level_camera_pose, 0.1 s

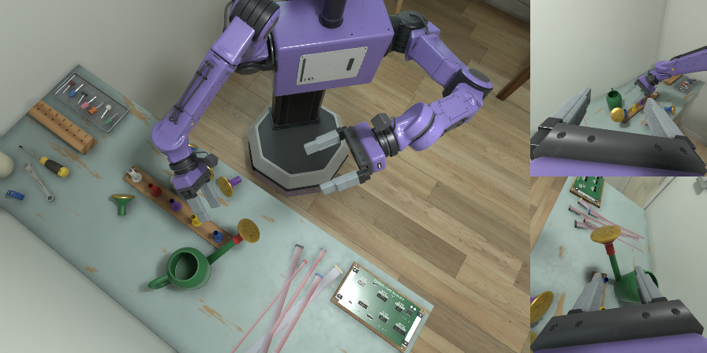R -137 930 240, 39 62 -69, -30 -62 -73, 56. L 113 702 270, -92 26 -31, -23 27 93, 94. Camera 1928, 1 94 34, 100 -1 0
R466732310539562431470438427056 L528675318408526469477527593094

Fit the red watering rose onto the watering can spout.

done
